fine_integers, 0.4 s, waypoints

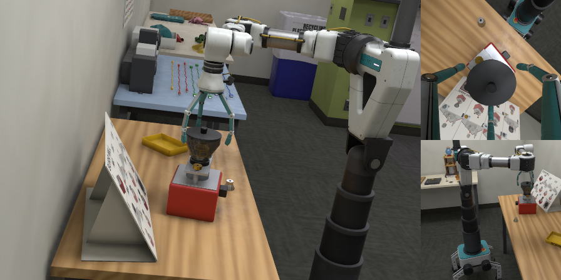R 520 -76 244, 0 0 -100, 0 100 0, 139, tips 0 -76 200, 66 38 200, -66 38 200. Base. Camera 923 1397 772, -26 -91 -33, -96 23 14
51976,-7616,24382,-24,-31403,33,13916,0,-7604,19981,6585,3785,19960,-6584,3786,19959,0,0,0

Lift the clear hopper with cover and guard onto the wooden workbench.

51936,-7580,24038,-16,-31416,33,13131,0,-7204,19981,6185,3585,19960,-6184,3586,19959,6,-11,1
